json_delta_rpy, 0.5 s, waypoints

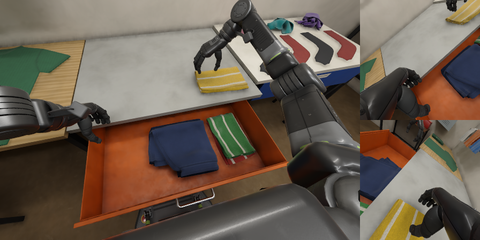R 593 -280 261, -3 -6 -100, 9 99 -6, 62, tips 15 8 124, 21 85 125, 4 85 125, -13 86 122, -28 88 109. L 373 167 265, -16 -9 -98, -97 19 14, 61, tips 15 -9 124, 21 -85 125, 4 -85 125, -12 -85 121, -28 -87 109. Base. Head -14 52. Camera 125 -19 651, 50 -15 -85, -24 -97 3

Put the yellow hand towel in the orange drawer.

{"right": {"position": {"x": 3.6, "y": 7.7, "z": -70.2}, "rotation": {"roll": 0.0, "pitch": 0.2, "yaw": 0.0}, "thumb": {"thumb_x": 0.1, "thumb_y": 0.1, "thumb_z": 0.0}, "index": {"index_x": -0.2, "index_y": 0.4, "index_z": 0.6}, "middle": {"middle_x": 0.0, "middle_y": 1.0, "middle_z": 0.0}, "little": {"little_x": 0.0, "little_y": 1.0, "little_z": 0.0}}, "left": {"position": {"x": 3.0, "y": 0.2, "z": -1.7}, "rotation": {"roll": 0.0, "pitch": 0.2, "yaw": 0.0}, "thumb": {"thumb_x": 0.0, "thumb_y": 0.1, "thumb_z": 0.0}, "middle": {"middle_x": -0.2, "middle_y": 0.2, "middle_z": 0.0}, "little": {"little_x": 0.1, "little_y": 0.0, "little_z": 0.0}}, "base": {"forward": -0.2, "left": 0.1, "turn_left": 0.0}}
